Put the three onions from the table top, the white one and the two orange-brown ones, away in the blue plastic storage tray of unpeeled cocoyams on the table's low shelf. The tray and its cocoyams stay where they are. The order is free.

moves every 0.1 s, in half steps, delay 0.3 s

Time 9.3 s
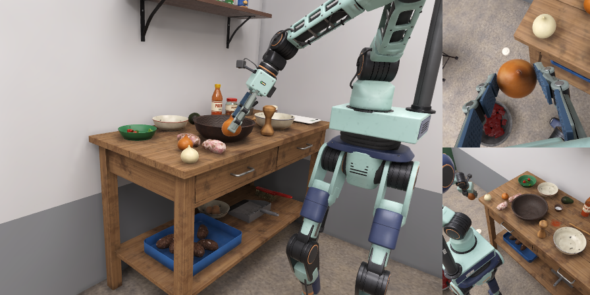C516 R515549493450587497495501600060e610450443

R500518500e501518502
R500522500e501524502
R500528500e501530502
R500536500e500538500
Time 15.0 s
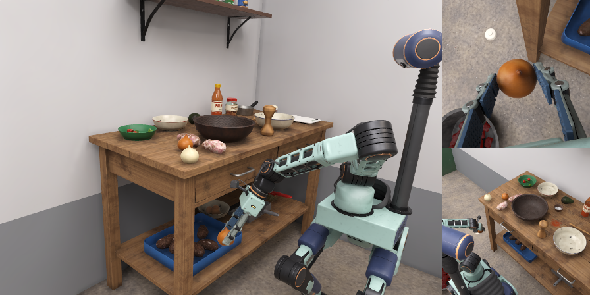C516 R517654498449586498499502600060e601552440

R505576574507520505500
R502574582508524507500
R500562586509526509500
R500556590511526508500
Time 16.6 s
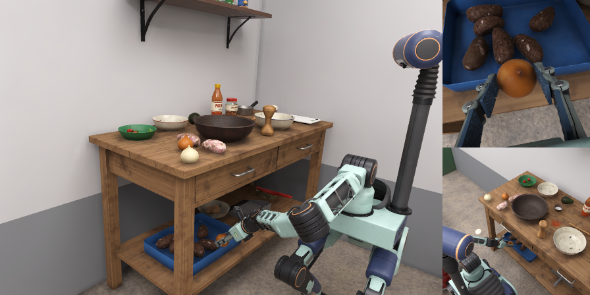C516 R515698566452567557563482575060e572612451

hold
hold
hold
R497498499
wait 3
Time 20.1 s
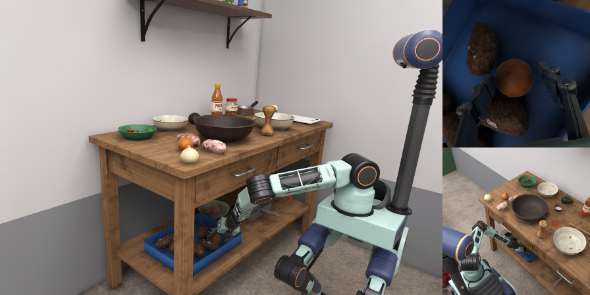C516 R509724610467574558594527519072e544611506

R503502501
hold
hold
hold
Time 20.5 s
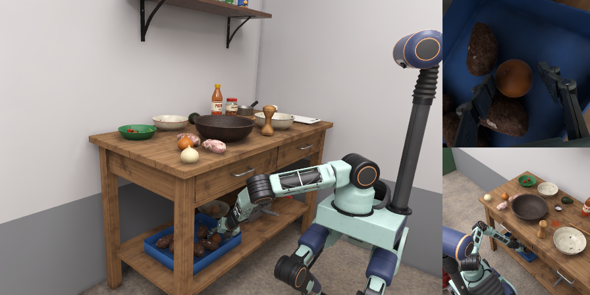C516 R509724610466574558594527519072e544612506

R501488502504498503500
R501476502508496503500
R500462500513492504500
R500452496514488506500
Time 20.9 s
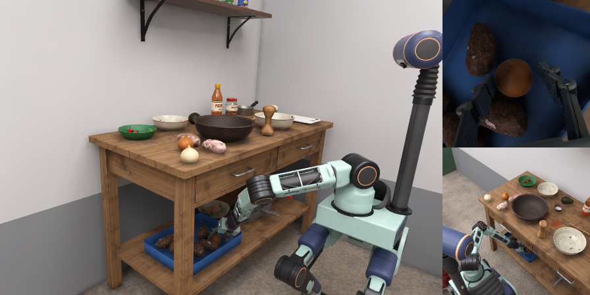C516 R509723610466574558594528520072e544612505

R502446474514482506500
R500446448514476502500
R500460421511470494500
R500476401504466491500
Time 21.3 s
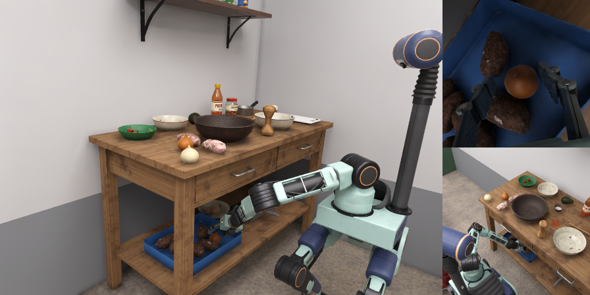C516 R510713608458567562591529531072e548616493

R501482389501464488500
R500484387500464487500
R500486387500464487500
R500486387500464487500
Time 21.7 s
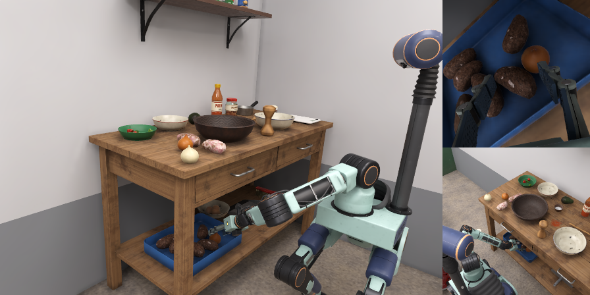C516 R510706588447566553582522553072e555616474

R500484383500464487500
R502484386500464487500
R502484386500462487500
R502480386500462487500
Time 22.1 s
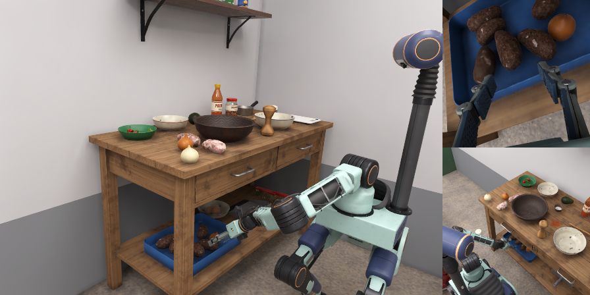C516 R510703563442572539567514573072e563612459

R501474389500464487500
R501468394500464487528
R501458394500464487500
R503450402501464488500
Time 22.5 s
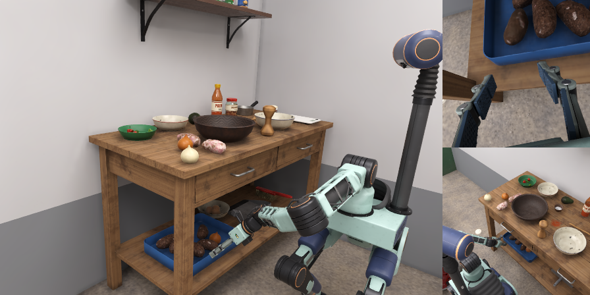C516 R510698539441577523545508589072e573604447

R502438409501466488500
R502428413500466491500
R503418424501468493500
R503410433501470493500
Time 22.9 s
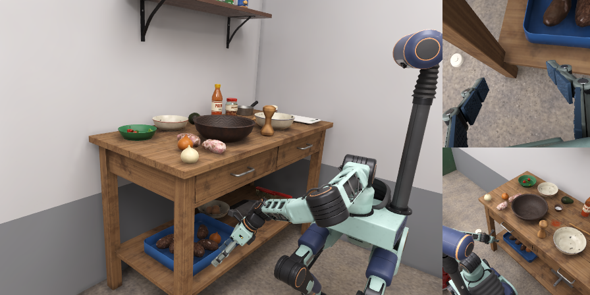C516 R511687517444582509521504598100e582589440

R503404442501472493500e540410499
R505400453502474495500e544414502
R503396462501478497500e543416509
R502392470499480498500e544420511
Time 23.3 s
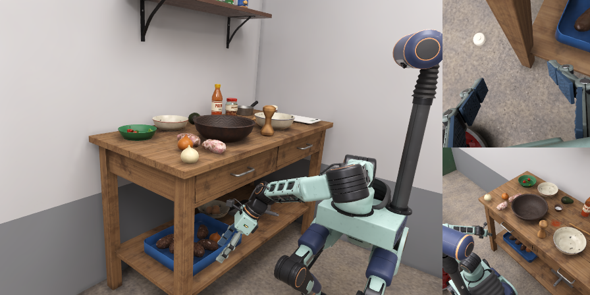C516 R512668502448585497499503600100e592570437

R503390476499482498500e542426516
R503388480502482499500e546430519
R502388483502484499500e544438520
R503390485500484500500e541448519
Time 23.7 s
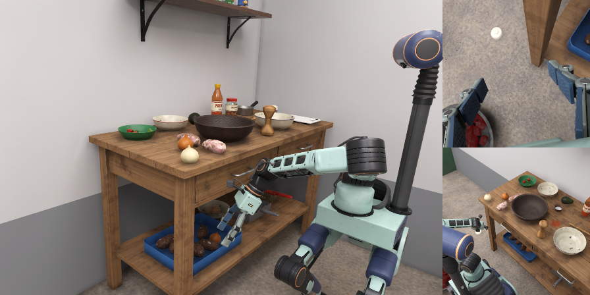C516 R513644496450586490484502599100e602553440

R503390485500484500500e537456519
R503388485500484500500e534460518
R502390486502484499500e528464519
R500388487502486499500e522466520
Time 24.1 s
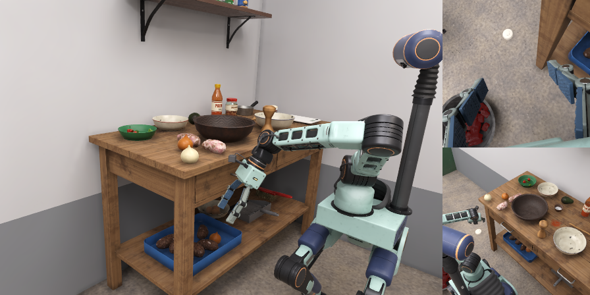C516 R515620492452586485472501596100e611541444

R495388491500488500500e514468522
R489388497500490500500e502470526
R480390508500496500500e488474529
R468396521500504500500
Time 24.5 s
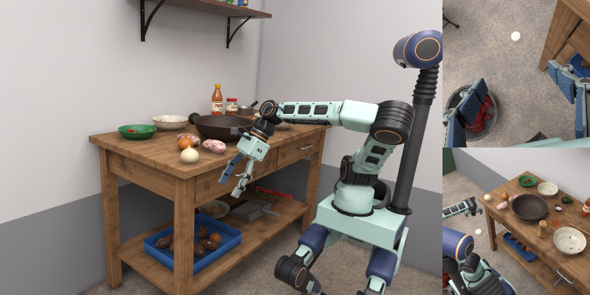C516 R515596490454587481462500593100e616534448

R455406535500512500500
R444418545499520503500
R432432556499526503500
R430446564498530501500
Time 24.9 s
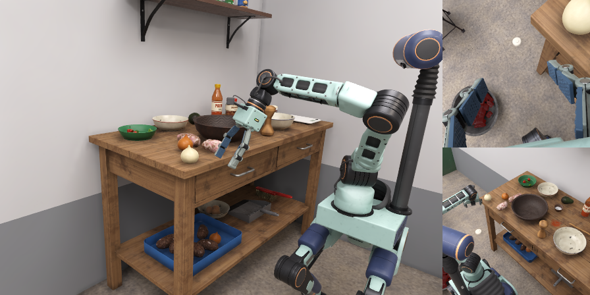C516 R509573494454587483464499593100e611529455

R431462563498532501500e428508531
R438474559499530503500e434516525
R452486546499524503500
R462490536499520503500
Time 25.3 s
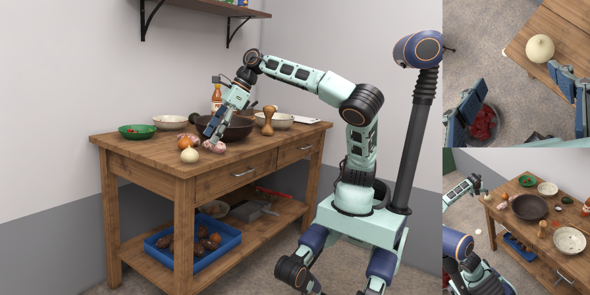C516 R495561508451587493486500599100e596528463

R478494518501512502500
R492500506
hold
hold
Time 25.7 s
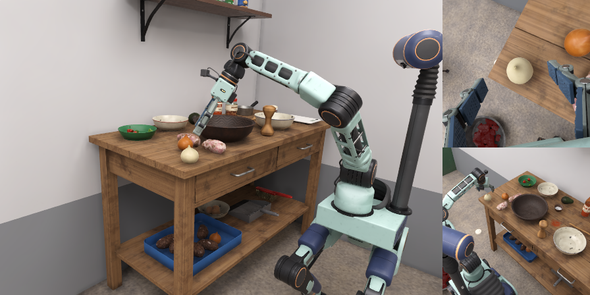C516 R487558515451587500500500600100e587530467

R497516499
R491536500
R488552499
R487560500
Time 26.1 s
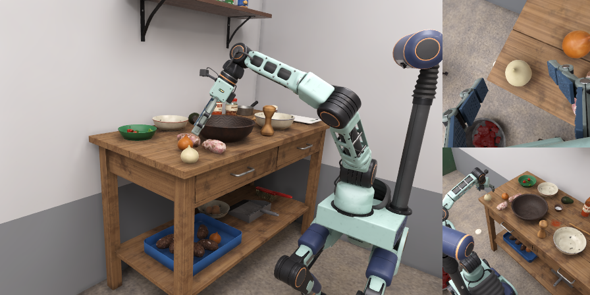C516 R486560515450587500500500600100e588531467

R487560500
R488554499
R491542500
R494534501
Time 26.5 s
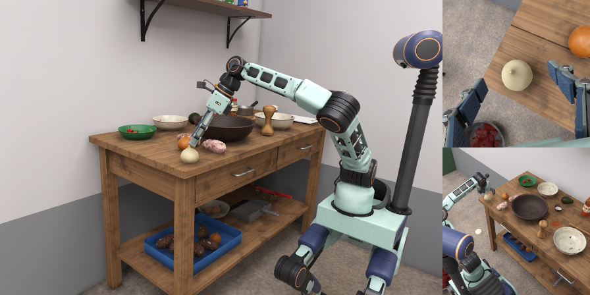C516 R483572515450587500500500600100e586534464

R496524500e494512492
R497516499e495510494
Re498506496
R500502500
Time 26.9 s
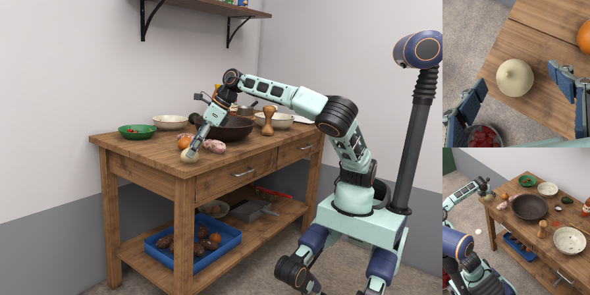C516 R482580516450587500500500600100e585537462

R500500500500500500460
R500500500500500500460
R500500500500500500460
R500500500500500500460
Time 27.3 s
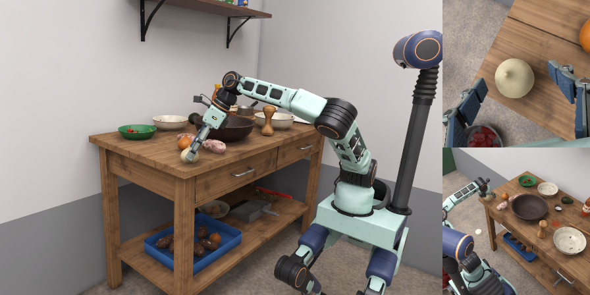C516 R482581515450587500500500600099e584537462

R500500500500500500460
R500500500500500500460
R500500500500500500490
R500500500500500500490
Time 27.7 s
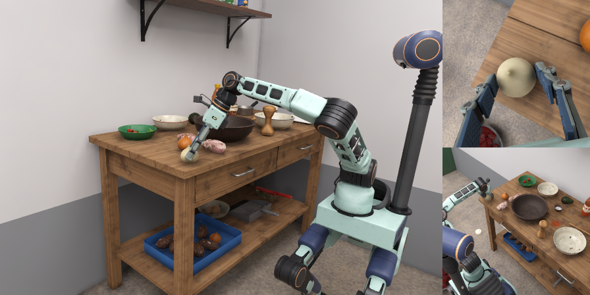C516 R482581515450587500500500600061e584537462

R500500500500500500490
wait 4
R500482500
R500464500
R503444501
R505430497
R522422482498498501500
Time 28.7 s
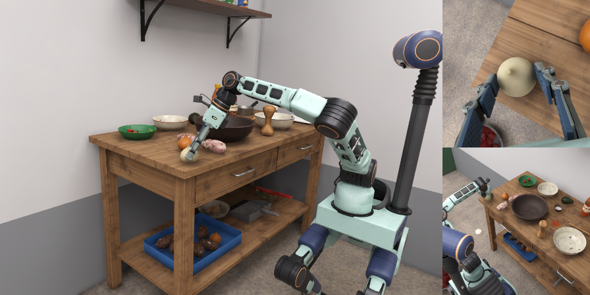C516 R482578515450587500500500600060e585536463

R542430464498496501500e538478491
R564464446498494501500e558488465
R576510438497494499500e574500448
R579538436497494499500e581510440
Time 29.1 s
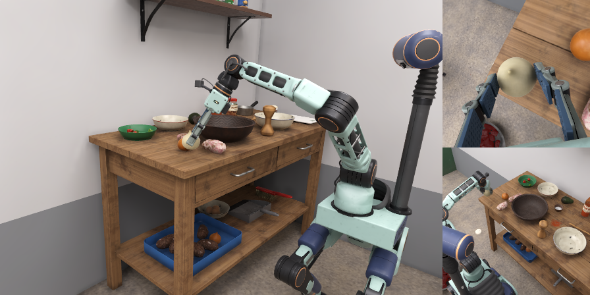C516 R485563513450586499499500600060e590531464

R578554441496496497500e578520441
R573570450496498497500e571528445
R564580462
R553592472496502497500
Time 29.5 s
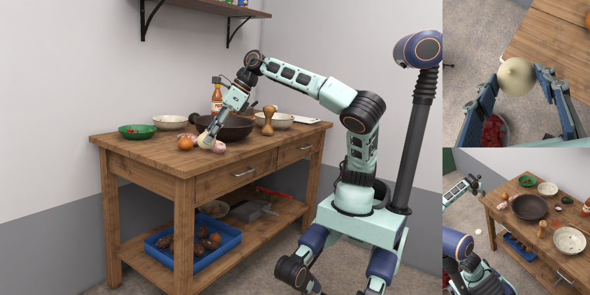C516 R501566500449586495495503600060e607533452

R544600484496506497500
R531604495497508499500e524540467
R522606504497510499500e510540472
R515608515497510499500e496534479
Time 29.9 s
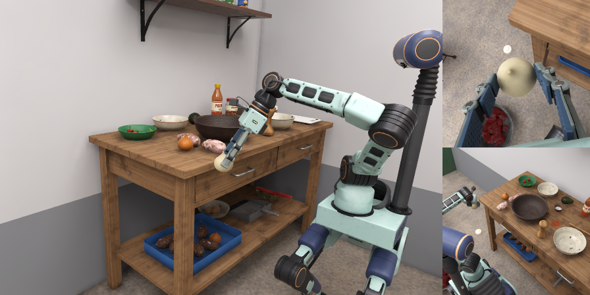C516 R514584492449586493496506600060e619540443

R508608520497512499500e487530484
R504608525498512501500e477530487
R501604524498512501500e469530489
R500606527498512501500e460534492
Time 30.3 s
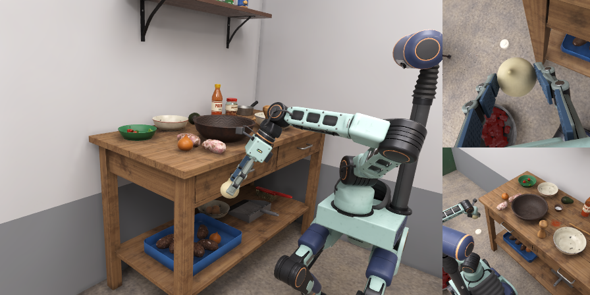C516 R518608494449586495503508600060e619548438

R500608527497512499500e454542490
R502608526496514500500e452550491
R501606529498514501500e452556491
R501604533499514503500e451566492
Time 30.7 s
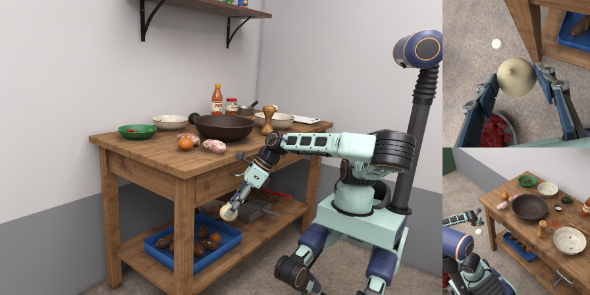C516 R518632499448586498512510599060e610556436

R502602538501516502500e451574496
R503602544501518502500e453580497
R504598550503520501500e461586498
R504590559505522502500
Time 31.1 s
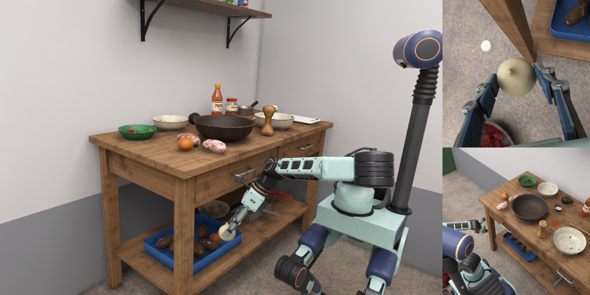C516 R518655506447585502522512597060e599570434

R504584568508524503500
R504576577513526502500
R507568587515528503500
R508556593516530505500
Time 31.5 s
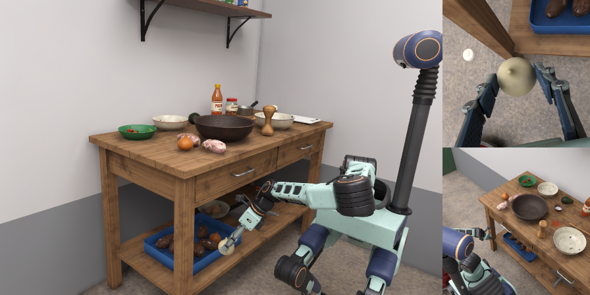C516 R519676517447584512537509593060e591588435

R508544597518532504500e480560517
R507532600520532503500e477550521
R506522598522530502500
R507514591520528503500
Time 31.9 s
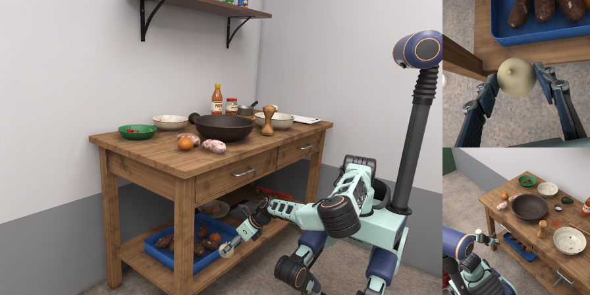C516 R520690537450580533556501583060e585604438

R507506578518524504500
R504502563517520502500
R502500551512516501500
R501500529507508501500
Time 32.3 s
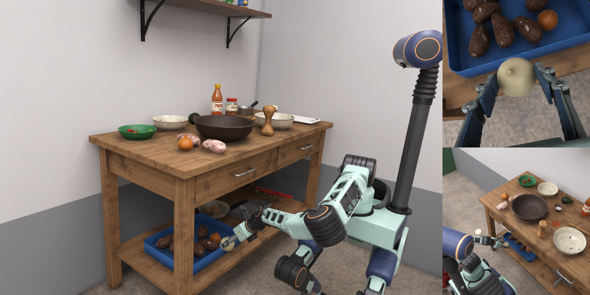C516 R522695558458572554573491568060e579611444

hold
R499498498
hold
hold
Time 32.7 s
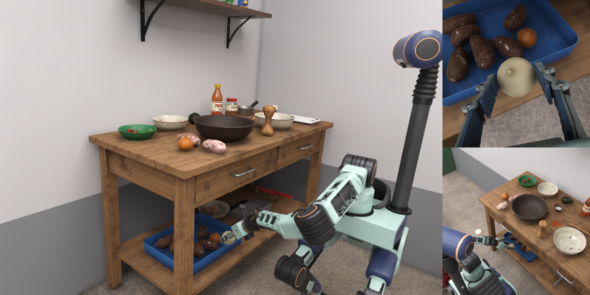C516 R523696567463568563579487560060e576612447

hold
hold
R497498499
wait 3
R499506519498506505500
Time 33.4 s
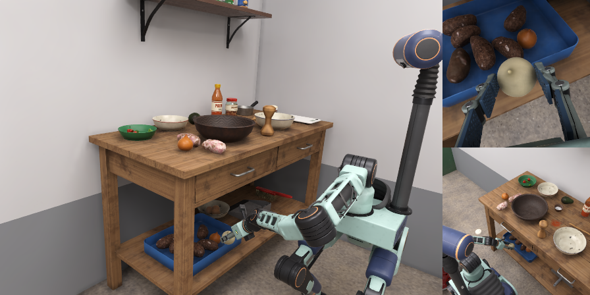C516 R522695566462568563579487560060e576612447

R496512540497512508500
R493516560496516513500
R490518573495520516500
R488524585492522520500
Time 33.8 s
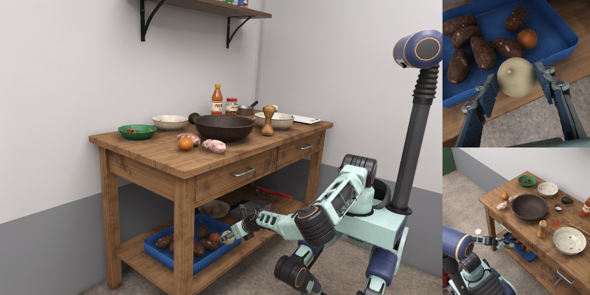C516 R522696569463567564581490558060e573613450

R489528596493526522500
R488528599492526524500
R488528599492526524500
R487528597494526523500
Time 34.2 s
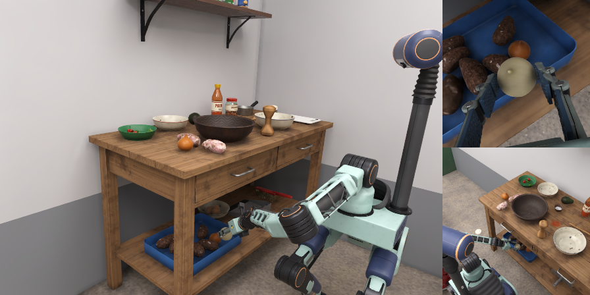C516 R519701586465566567589503545060e562620464

R487526592493526522500
R490526584491522518500
R489530574492516515500
R490538559489506508500
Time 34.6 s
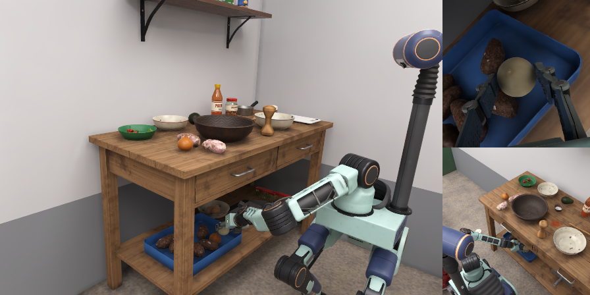C516 R517707608467563570594521526060e553624484

R490542541488498502500
R491538525487494498500
R493534513488490495500
R495526507488490495500
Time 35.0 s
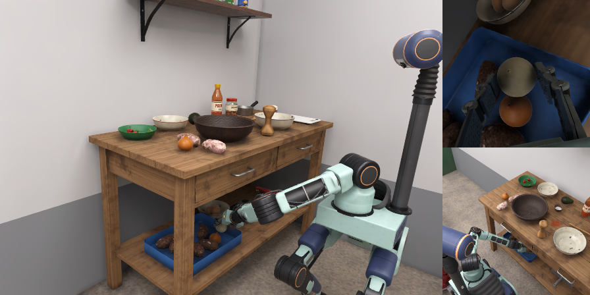C516 R515715623468566568594530515060e549625502

R496520505492492497500
R497514504496496497500e495490525
R498510501496498497512e493484522
R498504501e496488513
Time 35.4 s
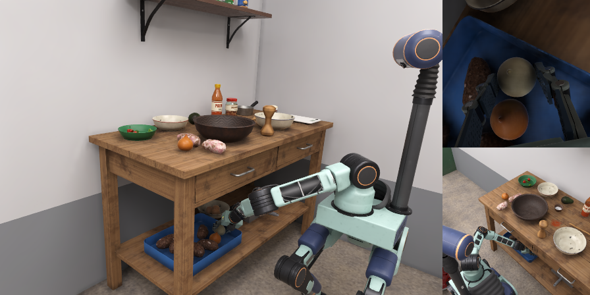C516 R513722626467573560594528518060e547624511

Re498496505
hold
hold
R500500500
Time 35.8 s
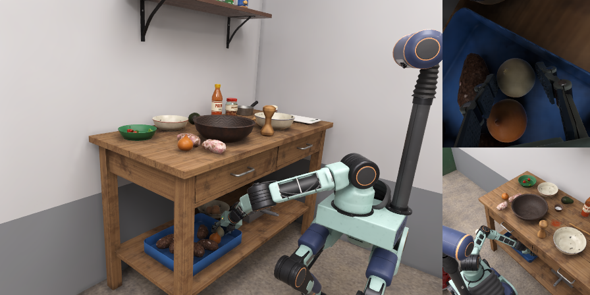C516 R513724626467574558594527519072e546622514

hold
hold
R501492497503502501500
R504480495506506503500
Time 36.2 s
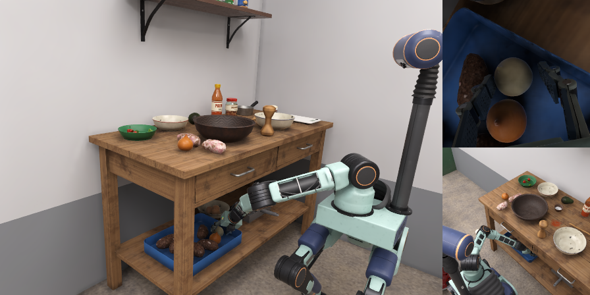C516 R513724626467574558594527519073e546622514

R505468493512510505500
R506462486513510507500
R508454464513508507500
R509450443513502504500
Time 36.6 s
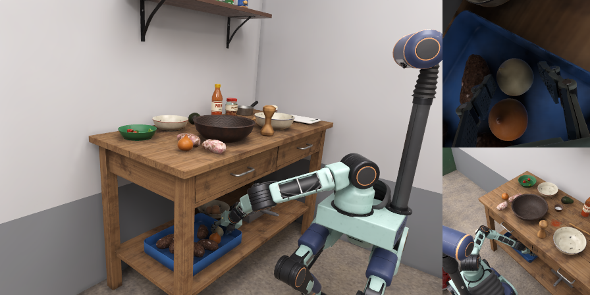C516 R514721626467572561594528517073e547622508

R505460419508490498500
R505472401499478494500
R502478391495472491500
R502482391494472489500
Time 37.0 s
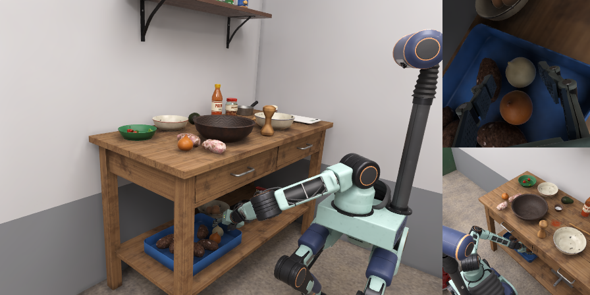C516 R515711616466565569594531517073e551623489

R503482388494472489500
R504482390494472489500
R504484390494470489500
R504484390494472489500
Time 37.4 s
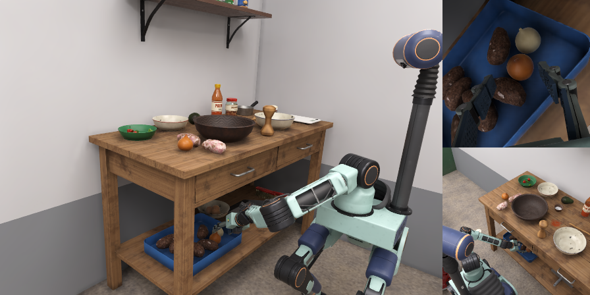C516 R516706593458569559590526535073e558618471

R503480388494472489500
R502478391494470488500
R501474389494468488500
R501468394494468489500
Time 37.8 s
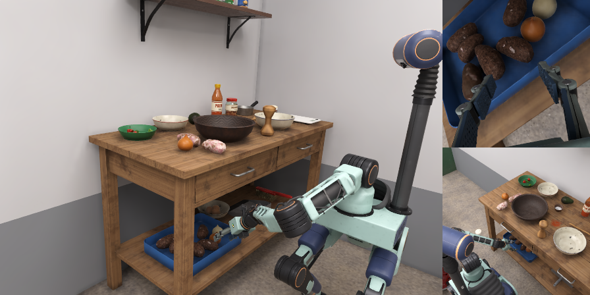C516 R517701569452574547583521552073e567611456

R500460396497468490500
R498454397498468492528
R497446400498466492500e549440461
R497440407498466492500
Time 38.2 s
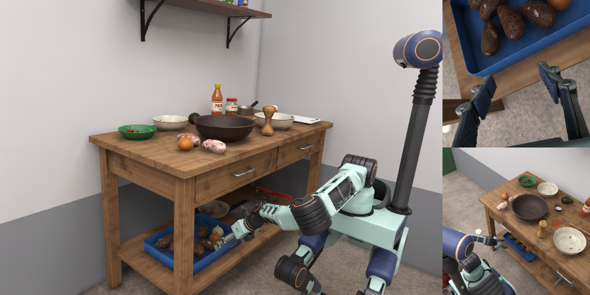C516 R517695545449579533570516569073e576600444

R498432413498466492500
R496426419501466493500e545428483
R492420425502466495500e550430483
R493414429503466496500
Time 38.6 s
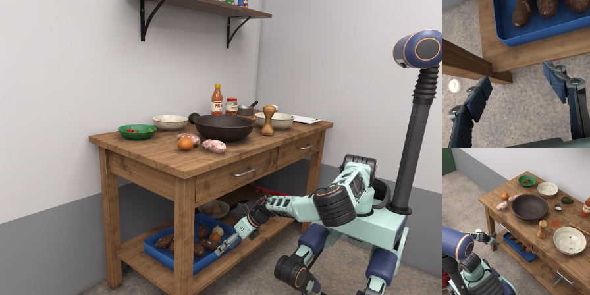C516 R517682524447582520552513584098e587585437

R493408438501466497500
R493404443502466499500e543424505
R492402450504468500500e546434505
R491402453504468500500e541436510
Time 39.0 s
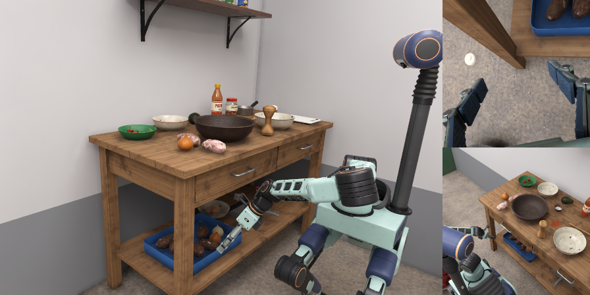C516 R516664509446584508530510595101e598569435

R489400456504468500500e537438515
R489400458504468500500e536444517
R490398460504470500500e534450518
R491398462504470500500e531454520
